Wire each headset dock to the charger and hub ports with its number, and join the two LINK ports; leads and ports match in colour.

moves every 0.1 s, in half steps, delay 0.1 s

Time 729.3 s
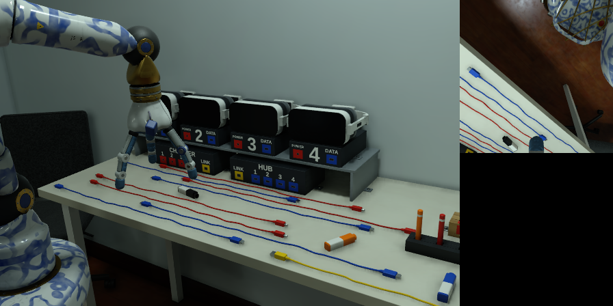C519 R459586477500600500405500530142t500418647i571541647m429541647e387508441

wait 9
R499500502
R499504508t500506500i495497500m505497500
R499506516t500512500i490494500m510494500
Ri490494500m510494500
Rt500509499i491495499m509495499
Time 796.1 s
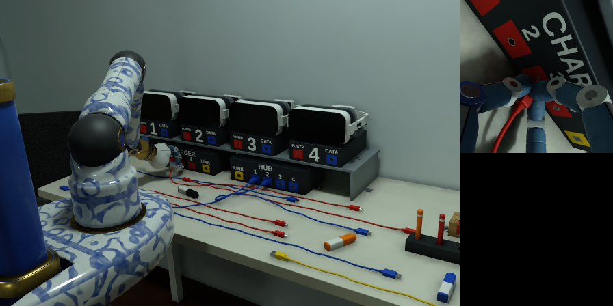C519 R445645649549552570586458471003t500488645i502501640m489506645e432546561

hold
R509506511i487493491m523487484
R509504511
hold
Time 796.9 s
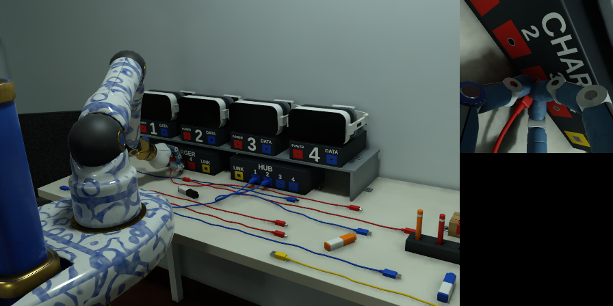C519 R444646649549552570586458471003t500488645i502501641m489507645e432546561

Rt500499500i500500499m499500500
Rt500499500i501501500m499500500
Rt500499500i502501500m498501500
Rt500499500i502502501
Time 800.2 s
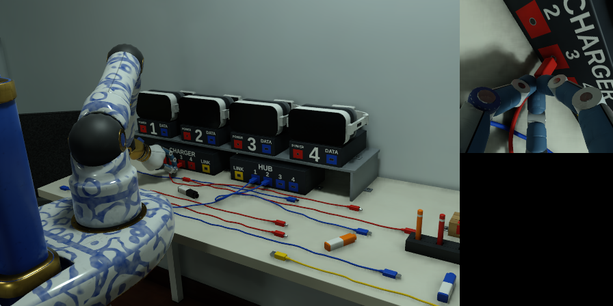C519 R440646642548558566587459473000t500493649i506504649m492505649e431541560

Rt500510495i490494494m512493494
Rt500510495m513492494
Ri491495494
R504500506
R507498511m511493493
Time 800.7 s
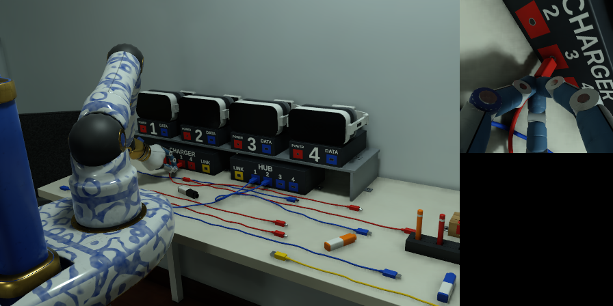C519 R440646642548558566587459473000t500494648i504503647m493505649e431542560

R510496514
R510494514
R510492514
R512492514
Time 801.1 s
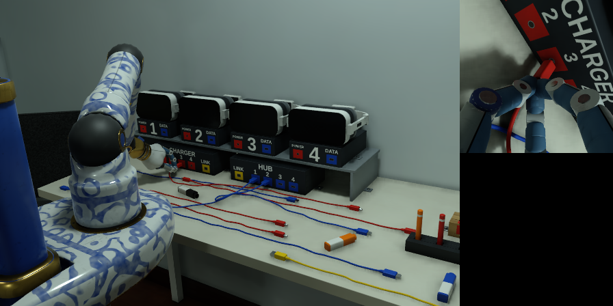C519 R440645643547558566587459473000t500494648i503503646m491503648e431541560

R516496516
R518498516
R516500516
R516500516
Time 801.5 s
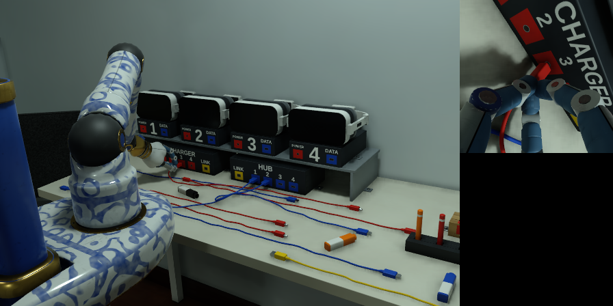C519 R441644644547558566587459473000t500493649i502505646m491500648e432541560

R518500514t500511494i492492495m514497493
R520498515t500512494i491492494m515496493
R520498515t500513493i490491493m516495492
hold
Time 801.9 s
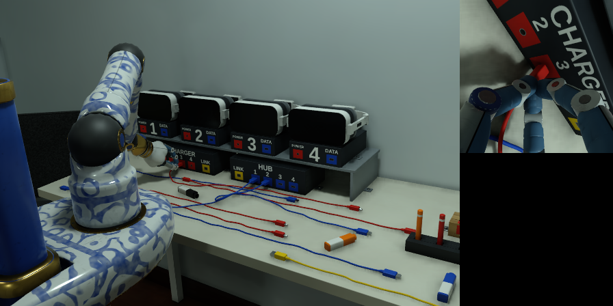C519 R442644645547559566588460474000t500493648i503505647m491501648e432541560

R515502511t500514493i489490492m517494491
Rt500515492i488490491m518493489
Rt500516491i487489490m519493488
R517502514
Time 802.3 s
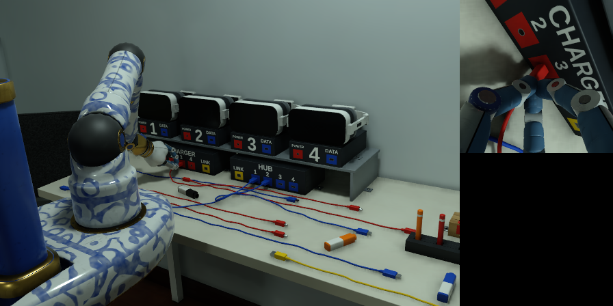C519 R442644645547559566588460474000t500493648i502505646m491501648e432541560

R517500514
R513500511t500516492
R511500506
R506500500
R502500494m519493489
R499498491t500510494i493492494m514496492
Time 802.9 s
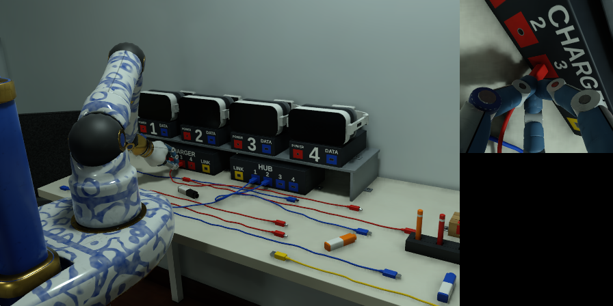C519 R442644645547558566587459473000t500493649i502505646m492501648e432541560

R497496489t500506496i498495498m508499496
R495492490t500495498i507501500m499504499
R494486487t500499499i503498500m502503499
R487476470t500495499i507501500m497505499
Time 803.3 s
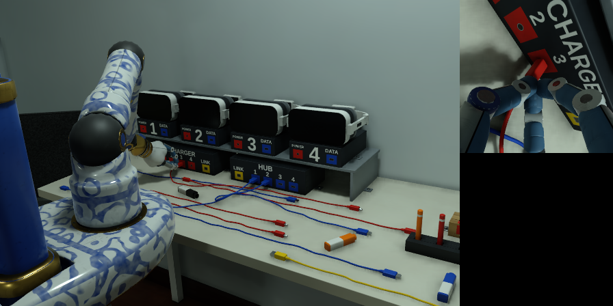C519 R441643643548558566587459473000t500491647i505505646m492502647e431538559

R480468451500498500500t500491500i509504500m493506500
R490472453500486500500t500486500i513507500m488508500
R506482462501476498500
R516490470500468500500
